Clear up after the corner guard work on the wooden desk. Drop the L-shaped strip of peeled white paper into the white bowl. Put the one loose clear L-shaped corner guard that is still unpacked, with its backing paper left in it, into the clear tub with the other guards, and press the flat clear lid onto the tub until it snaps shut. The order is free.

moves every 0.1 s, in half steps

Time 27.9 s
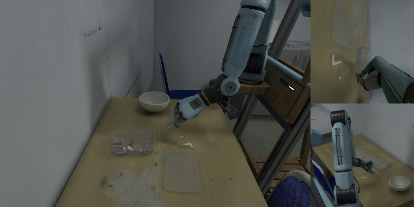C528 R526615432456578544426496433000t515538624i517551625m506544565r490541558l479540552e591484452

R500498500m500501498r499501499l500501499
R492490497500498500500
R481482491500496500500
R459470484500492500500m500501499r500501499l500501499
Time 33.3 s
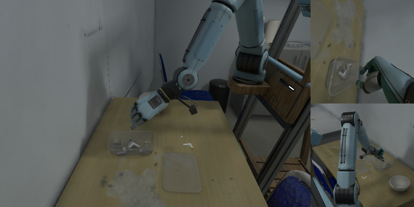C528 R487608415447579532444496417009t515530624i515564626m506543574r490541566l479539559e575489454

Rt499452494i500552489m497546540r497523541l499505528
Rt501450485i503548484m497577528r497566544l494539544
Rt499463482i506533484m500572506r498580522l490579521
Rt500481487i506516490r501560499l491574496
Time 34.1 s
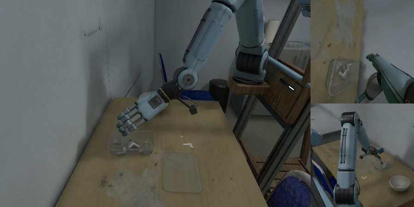C528 R487608415447579532444496417096t515464607i521630607m504630608r488629606l469623586e575489454

R516492486500510500500t500506506i500495505m500492508l502495505
R529490473499520498500i500494505m500496504r500495504
R542488463497530499500t500503502i500494504m500495503l500499501e572512436
R554486451497538499500t500502501m500497502e580516430
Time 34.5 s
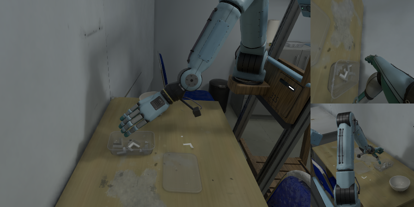C528 R490607412450579535439496421096t515470613i521623613m504623615r488622612l472617592e582490448

R562488443496542500500t500502501e566516443
R567490436497546499500t500499500i500498501m500499500e547518454
R572498436497550499500t500505503i500496502m500498501
R574506437498550496500t500501501i501500500m500500501
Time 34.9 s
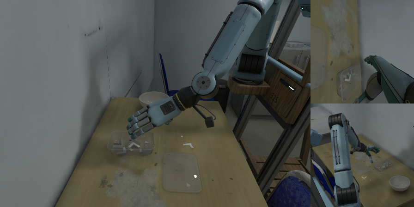C528 R500605403460580545420494440096t515473614i521618616m504620616r488621613l472617592e590493440

R575510439498552496500t500504501i500499500m500499500
R573516440498550496500t500499499i500502499m500501499
R572522440497550497500
R570530441497550497500m500501500
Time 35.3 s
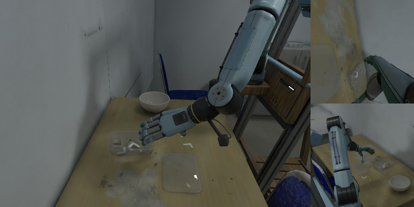C528 R512608393475581553407494464096t515474615i521619616m504620616r488621613l472617592e592499433

R564538444497550497500
R557544452498548496500e499570441
R547546458498544496500
R539542469499534498500
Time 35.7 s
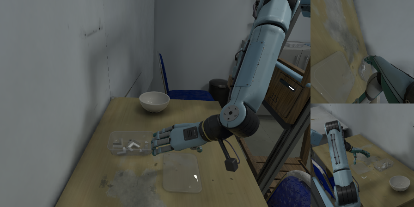C528 R522614385491582556401496490096t515474615i521619615m504620617r488621613l472617592e592509424

R527532478497526499500
R516520488
hold
R502502499500504500500
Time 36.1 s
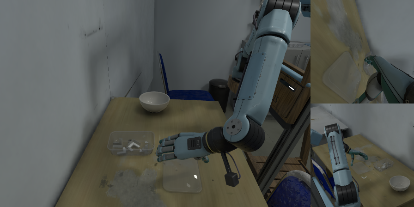C528 R526619382497583556400496501096t515474615i521619615m504620617r488621613l472617592e591515420

R501500502
hold
hold
R502504504
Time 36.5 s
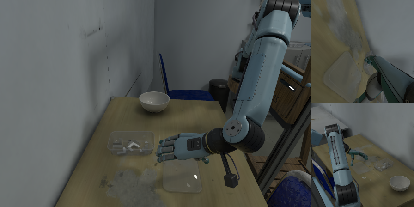C528 R526619382498583556400496502096t515474615i521619615m504620617r488621613l472617592e591516420

R500512504
R500526509
R501536511
R501542511
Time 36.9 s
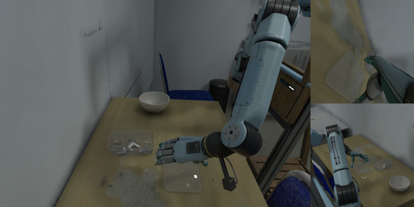C528 R525623383498583556400496502096t515474615i521619615m504620617r488621613l472617592e590517419

R501540511
R502536508e501520488
R501528506
R501520502
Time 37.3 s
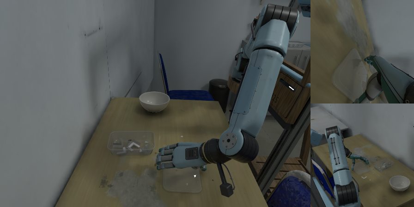C528 R525629384498583556400496502096t515474615i521619615m504620617r488621613l472617592e590520418

R501512502
hold
hold
hold
Rt500503502i500497502m500496502r500497502l500497503
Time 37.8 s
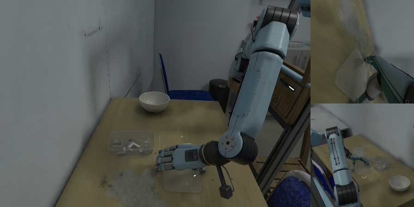C528 R525631384498583556400496502096t515474615i521619615m504620617r488621613l472617592e590521417

Rt500505503i500496503m500495503r500495504l500496504
Ri500496503m500495503l500495504
Ri500496503m500496503r500495503l500495504
Ri500495503m500496503r500495503l500496503
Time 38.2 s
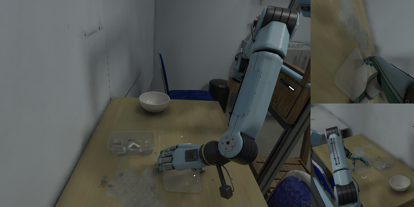C528 R525631384498583556400496502096t514478617i521615619m504615620r488616617l472611597e590521417

Rt501502501
Rt501504502i500499500
R501500502t501501501i500498501r500497501l500498501
R501498502t501500500r500495502l500496503
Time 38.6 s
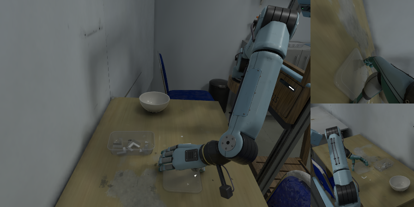C528 R525631384498583556400496502096t514479618i521613620m504612622r488612619l472609599e590521417

R501496502t501501500i500496502m500499500r500495502l500496503
R501486502t501502501r500496502
R501474502
R501458502
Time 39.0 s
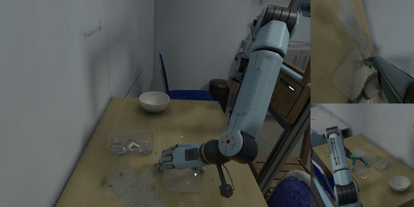C528 R525629384498583556400496502096t515479618i521612621m504611622r488606622l472604602e590521418

R501442502
R503436501
R503442501e510468517
R503458501
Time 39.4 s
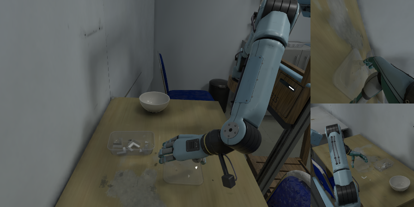C528 R525621384498583556400496502096t515479618i521612621m504611622r488606622l472604602e590515421

hold
R501488502
hold
hold
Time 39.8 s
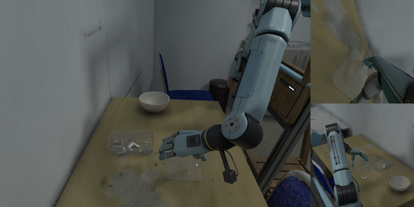C528 R525618384498583556400496502096t515479618i521612621m504611622r488606622l472604602e591514421

hold
R499494503500496500500
R496490506500490500500
R489482510500480500500
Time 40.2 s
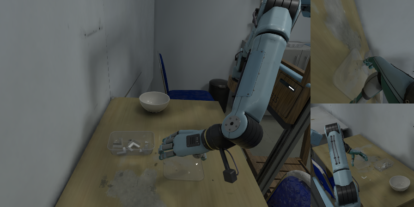C528 R525617384497583556400496500096t515479618i521612621m504611622r488606622l472604602e591513422

R484478514500470500500
R475474518500460500500
R471472522500456500500
R468474526500452500500e513448538
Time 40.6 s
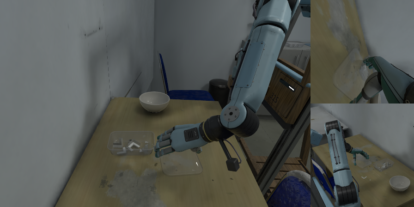C528 R521614387486583555402496481096t515479618i521612621m504611622r488606622l472604602e592506427

R466476527500452500500
R467478529498450501500
R465482529498450501500
R463486530498450501500
